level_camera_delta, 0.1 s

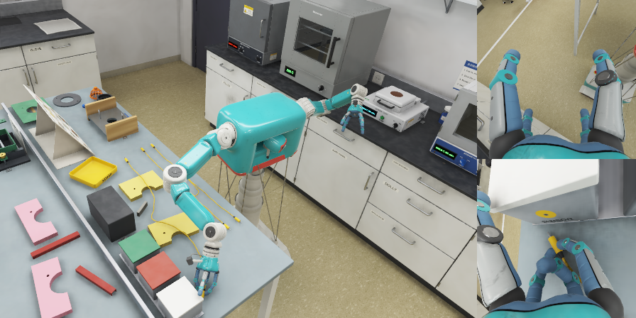R -27 1199 750, -13 72 -69, 12 70 71, 67, tips 0 -98 105, 10 0 124, 0 -17 79, -10 0 124. L 697 1025 1651, -18 62 -76, -91 -40 -11, 126, tips 0 73 123, 73 0 123, 0 -73 123, -73 0 123. Base. Camera 1214, 5 61 79, 100 -8 0

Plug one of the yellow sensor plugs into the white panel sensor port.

R498495512499504500500i489500494m500500500r513500493 L500500500 B500500500
